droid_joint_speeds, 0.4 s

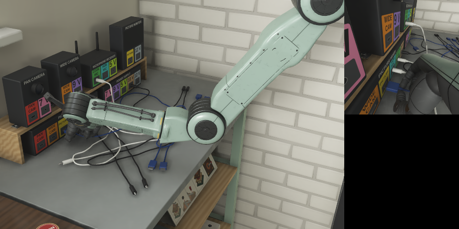R joints -21 29 70 -46 -89 121, 742 82 12, 50 -2 -86, -4 -100 0, 1, tips 22 40 130, 25 67 132, 7 52 89, -14 49 80. Torso joints 625. Base. Camera -47 1004 707, 39 -80 -46, -90 -45 2

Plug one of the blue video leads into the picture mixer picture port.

[0.00, 0.03, -0.03, 0.00, 0.00, 0.00, 1.00, 0.009, 0.067, -0.043, 0.014, -0.059, -0.045, 0.001, 0.000, -0.013, 0.000, -0.001, -0.012, 0.000, 0.000, 0.000, 0.000]
